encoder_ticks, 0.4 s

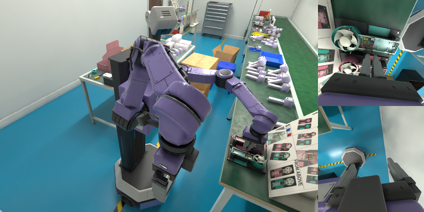R joints 170 -15 -49 94 53 -110 -13, 368 -441 344, 0 0 -100, 0 -100 0, 94. L joints 99 12 80 65 59 114 -72, 585 61 63, -1 14 -99, -100 -5 0, 10. Torso joints 580. Base. Camera 433 -645 720, -37 70 -61, 87 50 5
3979,1882,1486,3119,2647,801,1896,94,3174,2181,2958,2786,2720,3343,1223,10,580,0,0,2048

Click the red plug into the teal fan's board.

3978,1883,1486,3119,2647,801,1896,94,3164,2173,2958,2774,2719,3336,1231,10,580,0,0,2048
